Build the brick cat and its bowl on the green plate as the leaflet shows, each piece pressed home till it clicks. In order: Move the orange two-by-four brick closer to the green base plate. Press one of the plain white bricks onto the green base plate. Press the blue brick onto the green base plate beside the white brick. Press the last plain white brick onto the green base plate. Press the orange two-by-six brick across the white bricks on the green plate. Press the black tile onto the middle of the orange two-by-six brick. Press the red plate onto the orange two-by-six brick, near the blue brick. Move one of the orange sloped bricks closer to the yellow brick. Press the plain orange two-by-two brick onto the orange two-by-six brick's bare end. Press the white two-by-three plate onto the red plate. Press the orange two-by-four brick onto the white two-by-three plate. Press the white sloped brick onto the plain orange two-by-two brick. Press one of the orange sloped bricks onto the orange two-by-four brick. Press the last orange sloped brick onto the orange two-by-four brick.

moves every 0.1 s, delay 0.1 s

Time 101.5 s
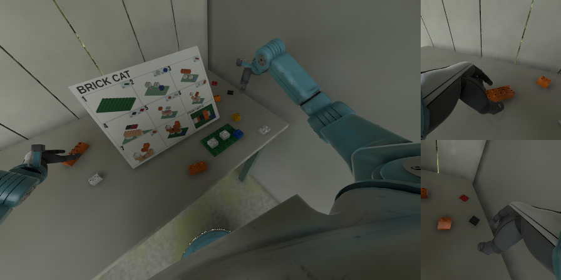C554 R537599400479598502514501599034t515513624i515581626m506543574e584572316 L370612315514573567598500479033t515486624i515420625m506457574e384578204

hold
L499500502
L498501504
L497505507
L497508507500501500500
L498509506
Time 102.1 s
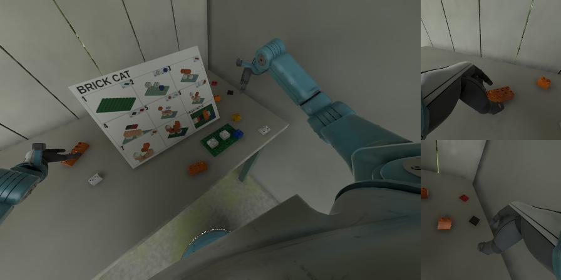C554 R537599400479598502514501599034t515513624i515581626m506543574e584572316 L369612316514573567598500479033t515486624i515420625m506457574e384578206

L498508503
L499507502
L500505501
hold
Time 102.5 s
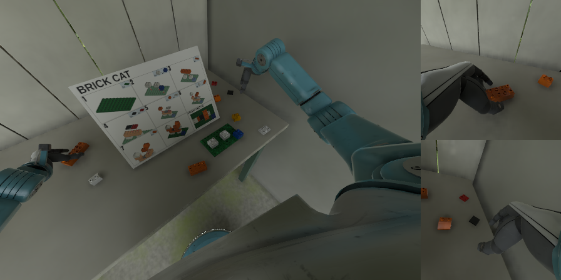C554 R537599400479598502514501599034t515513624i515581626m506543574e584572316 L368616318515573567598500478033t515486624i515420625m506457574e385580207

L500501499
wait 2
Lt500497500i500503500
Lt500495500i500505500
Lt500495500
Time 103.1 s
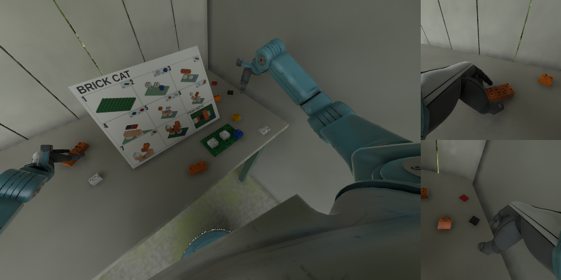C554 R537599400479598502514501599034t515513624i515581626m506543574e584572316 L369617318515573567598500478033t515486624i515420625m506457574e386580207

Lt500496500i500505500
Lt500496500i500504500
Li500504500
Lt500496500i500504500
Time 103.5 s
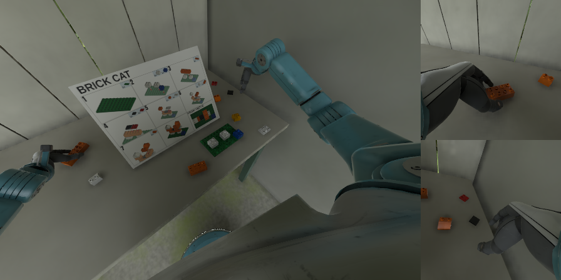C554 R537599400479598502514501599034t515513624i515581626m506543574e584572316 L369617318515573567598500478025t515481624i515425625m506457574e386580207

Lt500496500i500504500
Lt500496500i500504500
Lt500496500i500504500
Lt500496500i500504500
Lt500497499i500504499
Lt501488497i501512497m500500498
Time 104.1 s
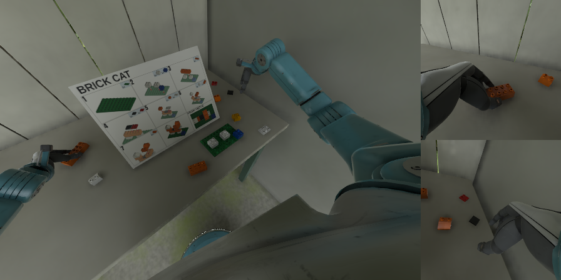C554 R537599400479598502514501599034t515513624i515581626m506543574e584572316 L369617318515573567598500478016t515475625i516431626m506457574e385580207

Lt502480494i503520494m500500497
Lt502477493i503521493m500500497
Lt502477493i503522493m500500497
Lm500500497
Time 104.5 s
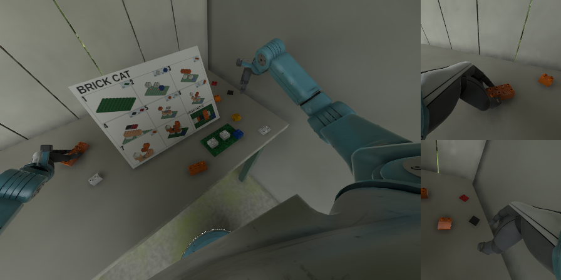C554 R537599400479598502514501599034t515513624i515581626m506543574e584572316 L369617318515573567598500478014t515473624i516433625m506456571e386580207

Lm500500497
Lm500500497
L500499500
L500493500m500500497
L500486500
L500477499m500500497
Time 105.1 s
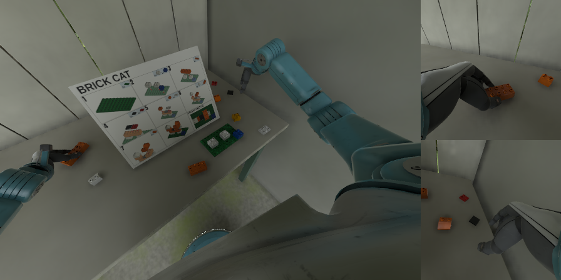C554 R537599400479598502514501599034t515513624i515581626m506543574e584572316 L369616318515573567598500478014t515474624i516433625m506456566e385580207

L500469497500501500500
L503459494500502500500e488480494
L506453492500502500500m500499499e487477493
L511451490500503500500e488478493
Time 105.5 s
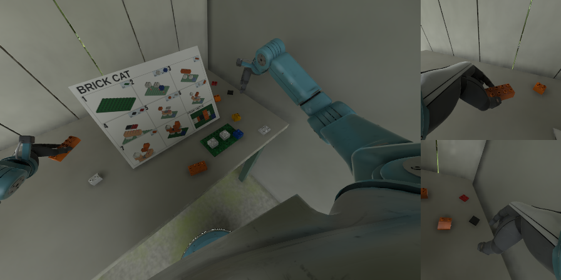C554 R537599400479598502514501599034t515513624i515581626m506543574e584572316 L369603317516572567597500477014t515474624i516433625m506456564e382574206

L517452489500504499500e490480494
L524454488499504499500e492482497
L530457489500504500500e495486503
L536462490500504500500e497492507
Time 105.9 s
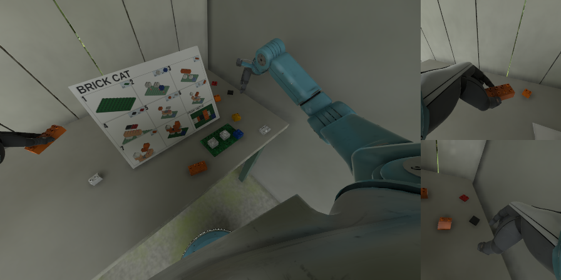C554 R537599400479598502514501599034t515513624i515581626m506543574e584572316 L376582312519573566596500472014t515474624i516433625m506455563e377566203

L540467492500505500500e498494513
L545471494500506500500e500496519
L548476496499506500500e502499526
L549479498499506500500
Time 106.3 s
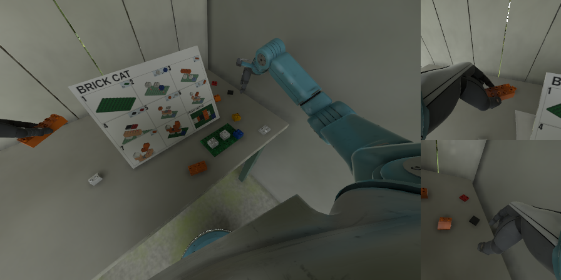C554 R537599400479598502514501599034t515513624i515581626m506543574e584572316 L394568308523573565594500466014t515474624i516433625m506455563e377563208

L550483500500507499500
L551486501500507499500
L552489502500506500500
L553491503500506500500e517497546
